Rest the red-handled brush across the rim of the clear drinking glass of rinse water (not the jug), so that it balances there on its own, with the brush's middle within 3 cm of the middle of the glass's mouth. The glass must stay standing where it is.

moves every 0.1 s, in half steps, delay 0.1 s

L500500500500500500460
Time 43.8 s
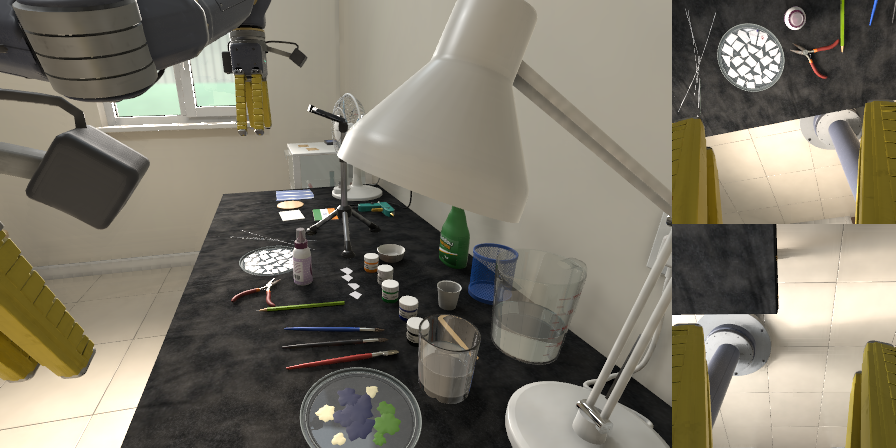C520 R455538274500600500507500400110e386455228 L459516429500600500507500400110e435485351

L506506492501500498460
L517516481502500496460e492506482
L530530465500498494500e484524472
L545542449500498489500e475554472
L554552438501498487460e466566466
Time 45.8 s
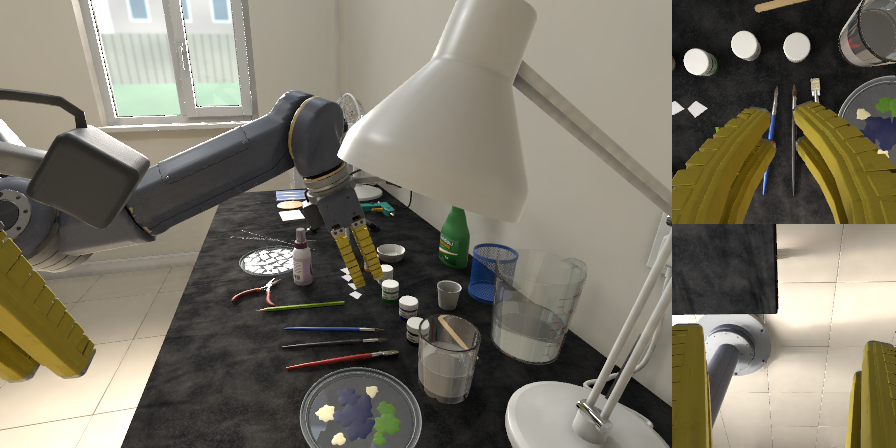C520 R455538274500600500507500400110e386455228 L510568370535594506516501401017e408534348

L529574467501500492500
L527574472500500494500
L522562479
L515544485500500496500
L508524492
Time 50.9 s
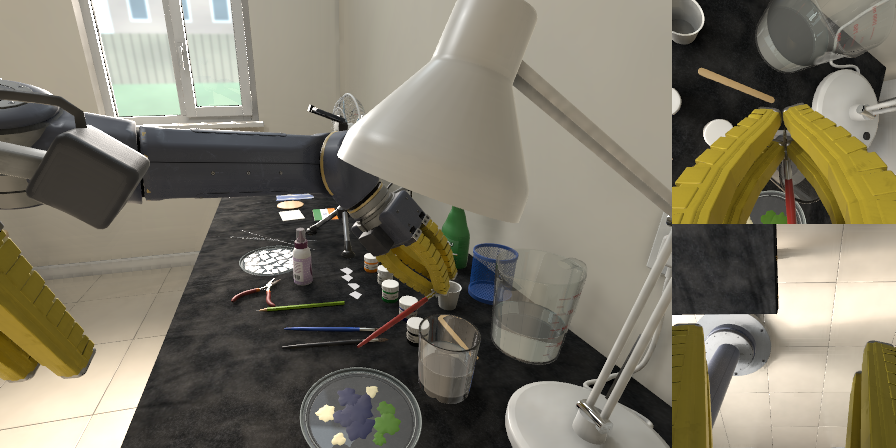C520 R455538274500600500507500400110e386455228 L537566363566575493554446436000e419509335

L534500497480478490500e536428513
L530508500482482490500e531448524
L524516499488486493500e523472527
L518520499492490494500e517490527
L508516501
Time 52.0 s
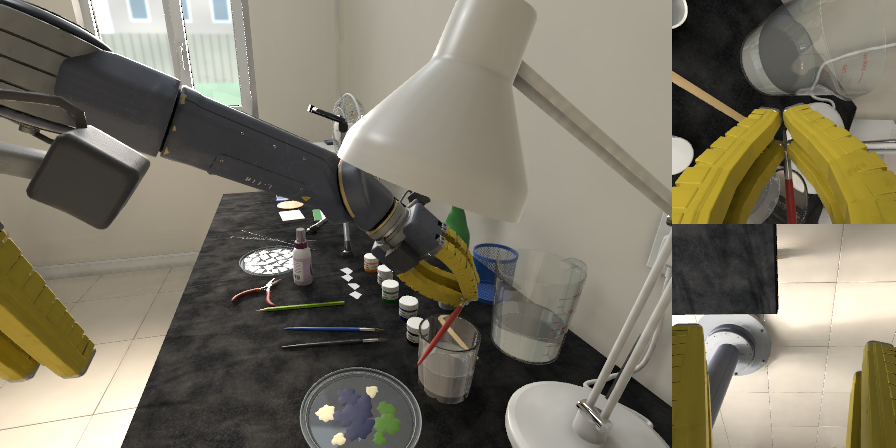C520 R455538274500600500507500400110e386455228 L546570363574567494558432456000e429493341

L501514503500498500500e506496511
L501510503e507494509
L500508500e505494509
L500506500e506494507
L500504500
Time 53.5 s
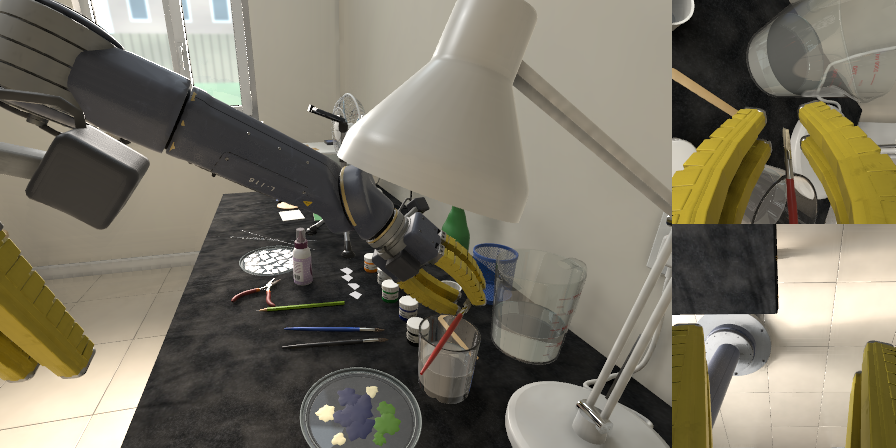C520 R455538274500600500507500400110e386455228 L546573363574567495559432457025e430492343

L494494504
L485480511e501472483
L471466518e496456468
L455458520
L439454520
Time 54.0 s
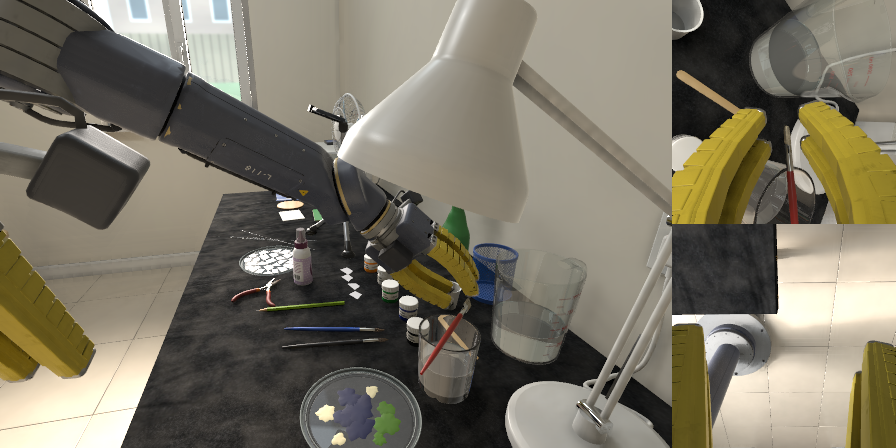C520 R455538274500600500507500400110e386455228 L543569366574567495559432457025e430487339

L426448517
L418448515
L420450516e471448449
L434462513e483444467
L450474510e489458480
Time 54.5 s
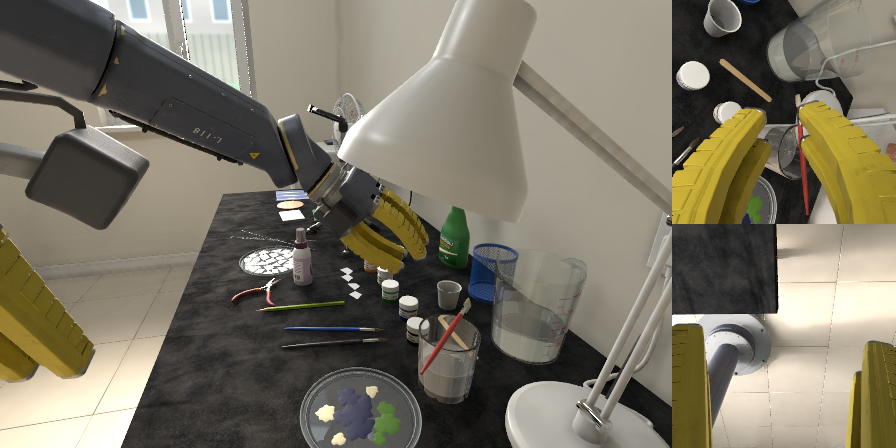C520 R455538274500600500507500400110e386455228 L523556370575566495558431456025e421476323

L472486505e492480488
L488494502
hold
hold
hold
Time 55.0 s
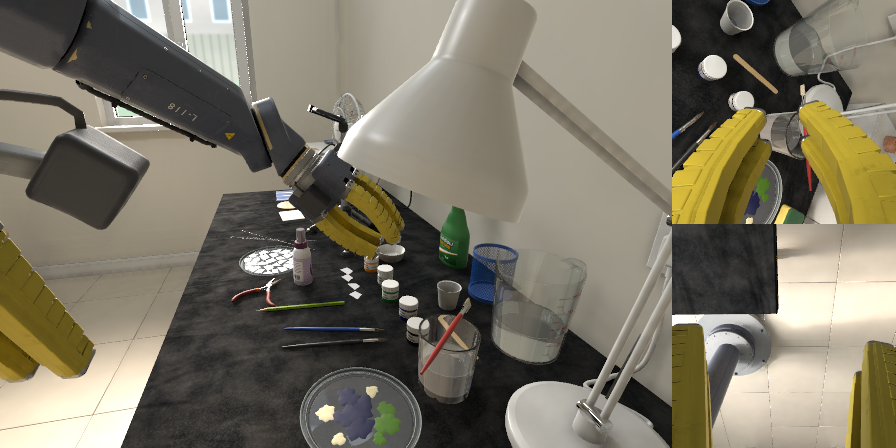C520 R455538274500600500507500400110e386455228 L516552372574567495559432457025e420471320

hold
hold
hold
hold
hold
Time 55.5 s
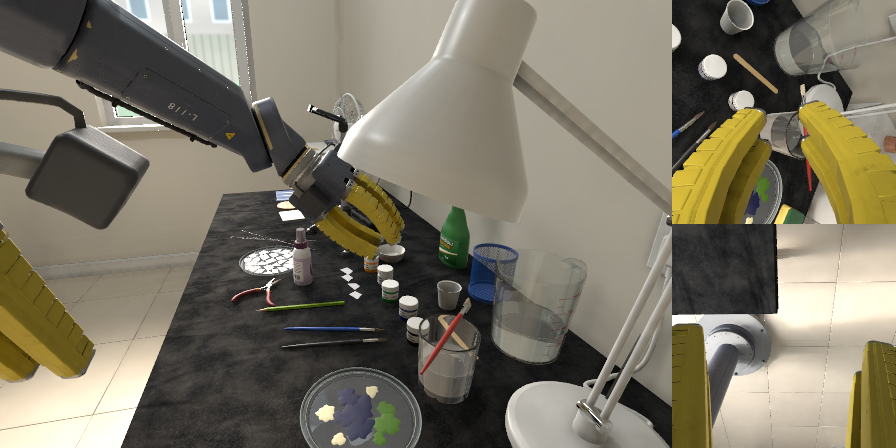C520 R455538274500600500507500400110e386455228 L516552371574567495559432457025e420471320

hold
hold
hold
hold
hold
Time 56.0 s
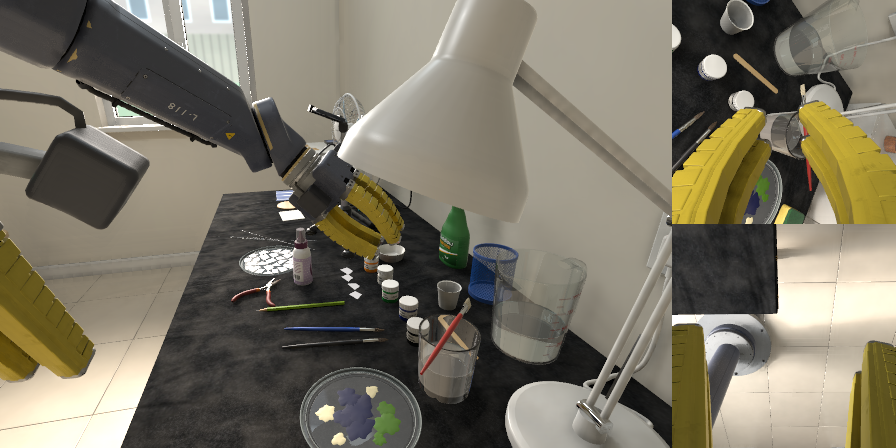C520 R455538274500600500507500400110e386455228 L516552371574567495559432457025e420471320

done
